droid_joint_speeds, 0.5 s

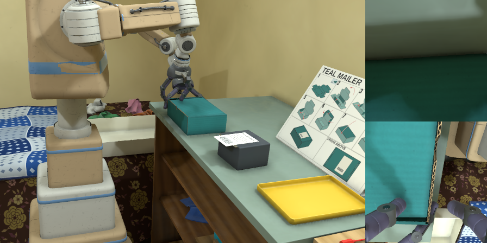R joints 98 -9 -107 70 -59 17 -8, 389 59 908, -5 28 -96, -100 -5 4, 48, tips 0 -32 146, 0 33 146. L joints 82 29 -112 70 -26 34 -37, 463 99 852, -3 -73 -68, 100 -4 0, 126, tips 0 84 139, 0 -93 134. Torso joints 504. Base. Camera -77 -1314 1336, 33 88 -34, 94 -33 5

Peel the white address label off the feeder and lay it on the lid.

[0.27, 0.03, 0.05, 0.09, -0.05, 0.20, 0.12, 0.61, 0.000, -0.003, 0.000, 0.000, 0.000, 0.000, 0.07, 0.20, -0.05, 0.05, -0.04, 0.13, -0.10, 0.00, 0.000, 0.024, -0.017, 0.000, -0.014, -0.008, -0.003, 0.000, 0.000, 0.000]
